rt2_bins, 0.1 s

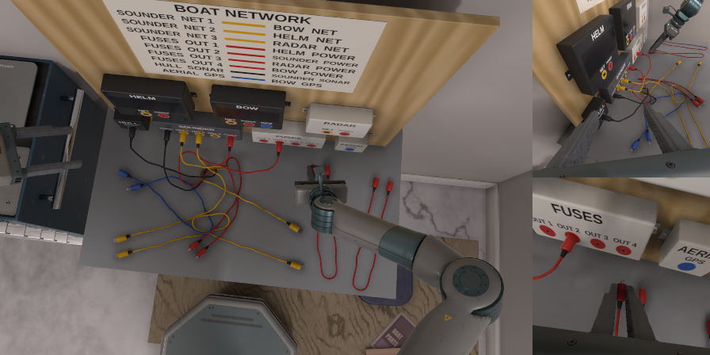R 688 -216 59, 58 8 -81, 13 -99 0, 15. L 631 379 266, 36 -72 -59, -89 -45 0, 77. Base. Camera 394 -110 1271, 21 2 -98, 11 -99 0

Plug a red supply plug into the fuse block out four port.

0 133 131 132 128 128 121 255 128 128 128 128 128 128 101 128 128 128
